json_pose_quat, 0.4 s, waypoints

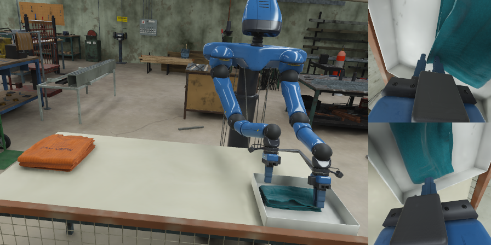R 706 15 79, 34 -1 -94, 94 0 34, 0. L 803 214 43, 38 0 -93, -93 0 -38, 22. Base. Camera 1818 -335 736, -94 -4 -35, -7 100 6
{"right": {"position": [0.706, 0.015, 0.079], "rotation": [0.125, 0.696, 0.696, 0.120], "gripper": 0.000}, "left": {"position": [0.803, 0.214, 0.043], "rotation": [0.137, -0.692, 0.695, -0.135], "gripper": 0.022}, "base": [0.000, 0.000, 0.000]}

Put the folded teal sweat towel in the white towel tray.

{"right": {"position": [0.705, 0.015, 0.079]}, "left": {"position": [0.805, 0.216, 0.071], "rotation": [0.149, -0.690, 0.693, -0.146]}}
